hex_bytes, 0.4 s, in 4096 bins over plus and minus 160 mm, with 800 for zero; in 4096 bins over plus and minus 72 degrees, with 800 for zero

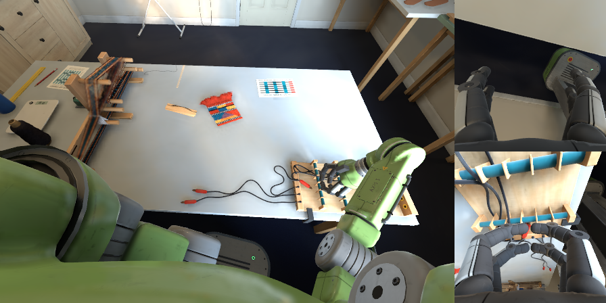R 361 655 247, -35 94 4, -16 -1 -99, 2, tips 18 -10 130, 18 9 130, -18 8 130, -18 -9 130. L -470 647 109, 0 100 0, 99 0 15, 126, tips 18 74 147, 18 -74 147, -18 -74 147, -18 74 147. Base. Camera 1469, 0 86 51, 100 0 0

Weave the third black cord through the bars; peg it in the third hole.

7CA7F58208A79CDB52B688007887FD8008818038008898068007898047FD7FB802800800800000800800800800800800800800800800800800800800800
